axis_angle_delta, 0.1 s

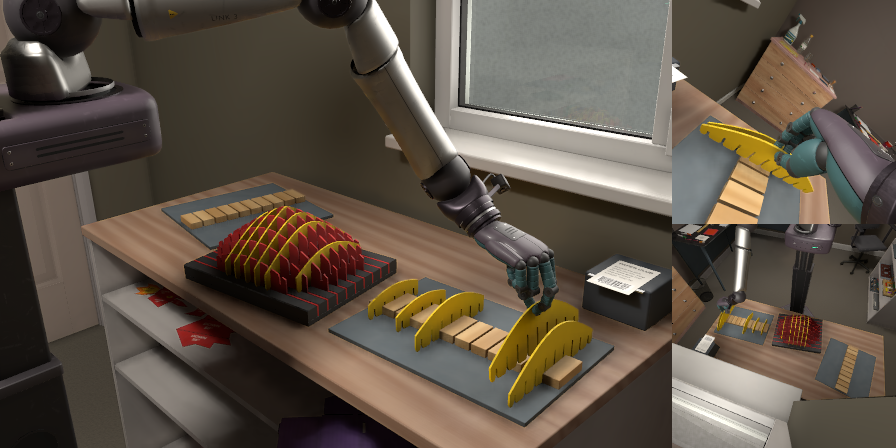R 555 -409 114, 1 -24 -97, 5 -97 24, 0, tips 15 41 124, 23 54 125, 6 54 125, -10 40 60, -21 40 54. Base. Camera -290 -931 632, 61 70 -37, 74 -67 -4

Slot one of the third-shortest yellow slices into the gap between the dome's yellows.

position: -0.4 3.1 5.5; rotation: 0.73 0.13 0.67 0.7; gripper: 0.0; thumb: 0.1 1.2 -0.4; index: -0.1 -0.6 -0.3; middle: 0.0 -0.6 -0.3; ring: 0.0 0.1 -0.3; little: 0.0 0.1 -0.2
base: 0.0 0.0 0.0
